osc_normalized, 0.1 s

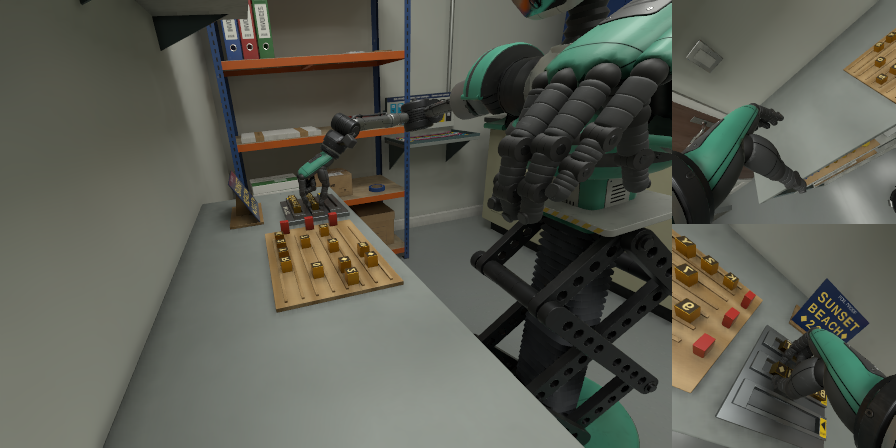R 536 -296 39, 2 0 -100, 100 5 2, 11, tips 16 29 124, 15 64 126, 7 45 63, -10 43 56, -22 42 50. L 402 360 234, 0 0 -100, -100 0 0, 96, tips 15 12 123, 21 -106 124, 4 -106 125, -12 -107 122, -28 -104 102. Camera 623 563 317, -15 -91 -37, -98 19 -8

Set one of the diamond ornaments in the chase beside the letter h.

[0.001, 0.007, 0.063, 0.000, 0.000, 0.000, 0.66, 0.000, 0.000, 0.000, 0.000, 0.011, 0.000, 0.000, -0.003, 0.013, 0.000, -0.010, 0.013, -0.004, -0.001, 0.015, 0.000, 0.000, 0.000, 0.000, 0.000, 0.000, -1.00, 0.000, 0.000, 0.000, 0.000, 0.000, 0.000, 0.000, 0.000, 0.000, 0.000, 0.000, 0.000, 0.000, 0.000, 0.000]
